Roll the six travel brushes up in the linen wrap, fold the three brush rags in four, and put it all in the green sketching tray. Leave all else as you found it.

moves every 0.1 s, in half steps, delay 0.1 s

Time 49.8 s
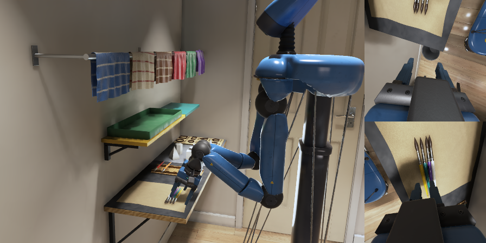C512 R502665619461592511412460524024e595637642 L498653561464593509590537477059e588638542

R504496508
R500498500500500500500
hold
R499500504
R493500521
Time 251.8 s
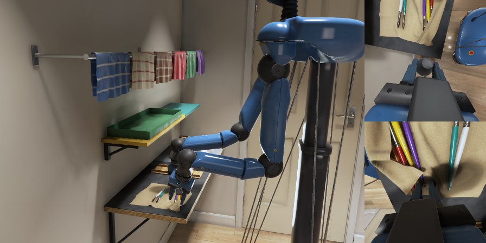C512 R496675633500600500401500514021e574600643 L496655563483591537593527474040e585607543

hold
hold
R500500500
hold
R500500500499500502480
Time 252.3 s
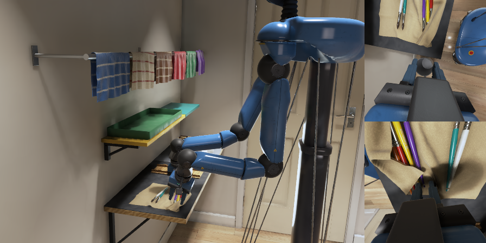C512 R496675632500600500401500513021e573600643 L496655563483591537593527474040e585607543

hold
hold
hold
hold
hold
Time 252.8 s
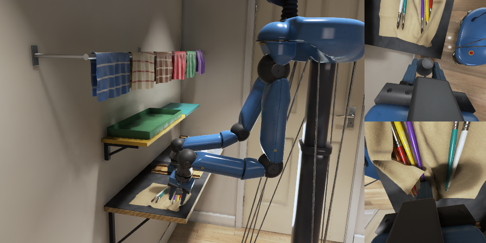C512 R496675632499600500401499513000e574600643 L496655563483591537593527474040e585607543

hold
hold
hold
R502494501501500498510
R502484501501500498508
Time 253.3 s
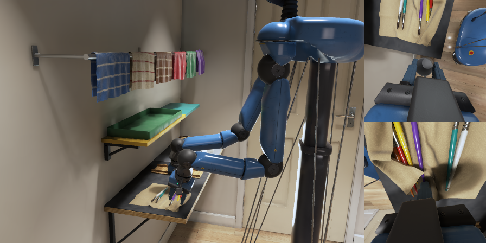C512 R496675632500600500401500513000e574600643 L496655563483591537593527474040e585607543

R498476499
R501474498500500500505
R500474489501500503500
R499476478501502503509
R498474465501504504500
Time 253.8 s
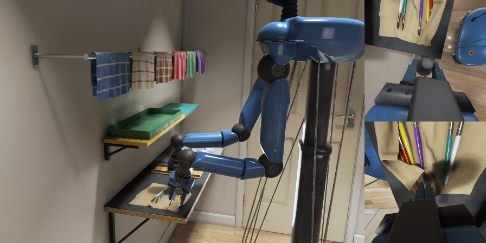C512 R496669631499600500401499514006e575600643 L496655563483591537593527474040e585607543

R496474456502504507514
R498480459502502507500
R497484467500502506500
R498490482
hold
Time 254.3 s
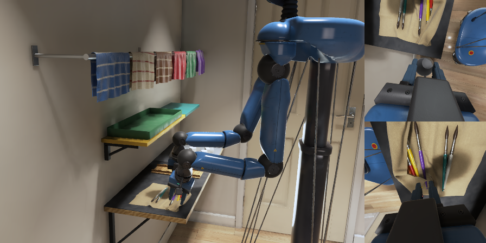C512 R495663621493600501402493516020e576601639 L496655563483591537593527474040e585607543

hold
R495502485501506498500
R487504470499514496497
R486506463499514496500
R486508461499510497500
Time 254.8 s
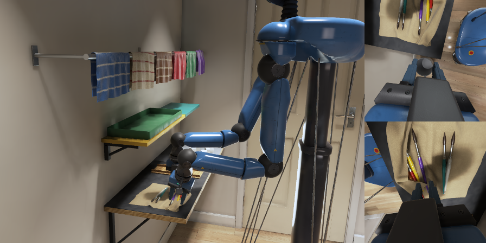C512 R493663616496600502403495523020e573599638 L496655563483591537593527474040e585607543

R487510464497506497500
R492514469497502497500
R493516472499498497500
R494518475499496497500
R495518479499496497500
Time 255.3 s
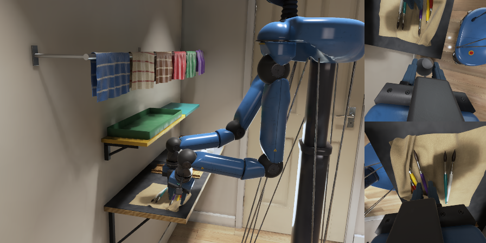C512 R491667607499600500403499525017e566595633 L496655563483591537593527474040e585607543

R495514483499496497500
R497506490
hold
hold
hold
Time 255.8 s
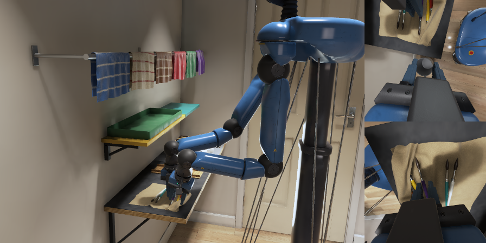C512 R490670604500600500403500523017e563593631 L496655563483591537593527474040e585607543

R502504501
R500510500500498500500
R500512500
R500510500500498500500
R502510501500496500500
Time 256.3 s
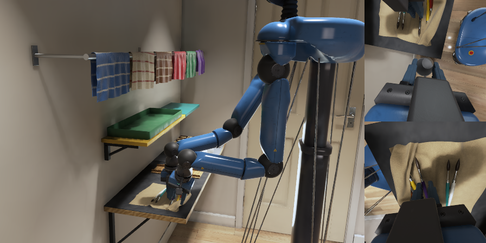C512 R490672604500600500403500522017e562593631 L496655563483591537593527474040e585607543

R502510501
R500510500502498501500
R500510500502498501500
R500510500500498500500
hold
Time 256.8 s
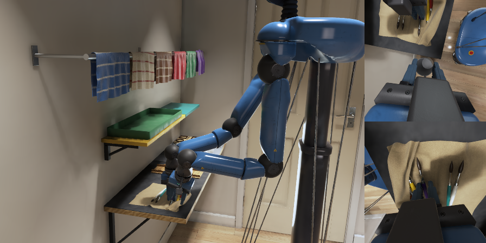C512 R490675604500600501402500520017e562592630 L496655563483591537593527474040e585607543

hold
hold
hold
R502500501500500500491
R500500500500500500491
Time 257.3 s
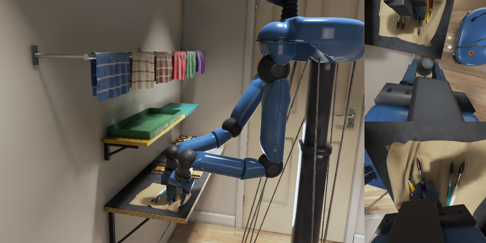C512 R490676604500600500402500520017e561592630 L496655563483591537593527474040e585607543

R500500500500500500491
R500498500499500502493
R500498500500500500495
R502500501500500500495
R500500500500500500495
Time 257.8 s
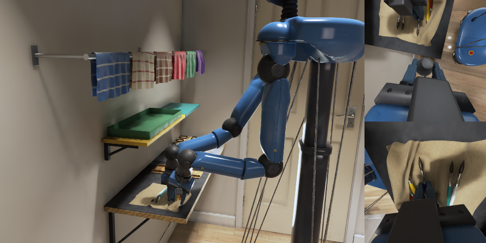C512 R490675604500600500402500520010e561592630 L496655563483591537593527474040e585607543

R500500500
hold
hold
R502500501500492500500
R503498499500486500500
R503498499500484500500
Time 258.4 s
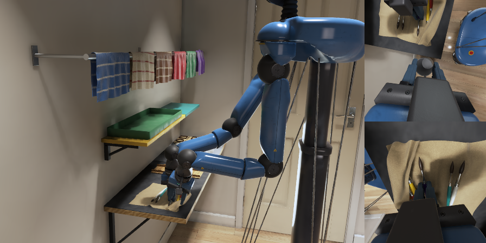C512 R490676605500600500401500517010e562592630 L496655563483591537593527474040e585607543

R504498499500486500500
R504492499497494501500
R503488499496502501500
R504488499496504501500
R504488499496504501500
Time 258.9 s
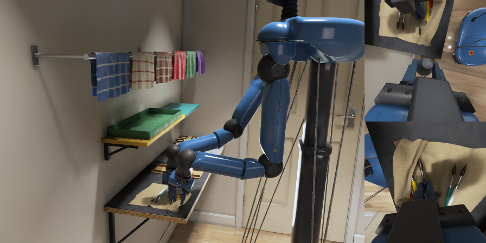C512 R491674604500600499400500509010e564593631 L496655563483591537593527474040e585607543

R509492499498506499500
R514496496498508499500
R519498494500508500500
R524498494500508500500
R525498494500508500500
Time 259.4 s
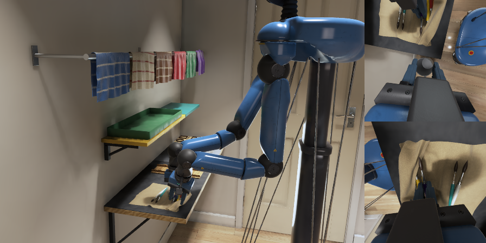C512 R494672603499600497401500515010e568596632 L496655563483591537593527474040e585607543

R525498496500508500500
R521500495500506500500
R515500495500504500500
R507500498
hold
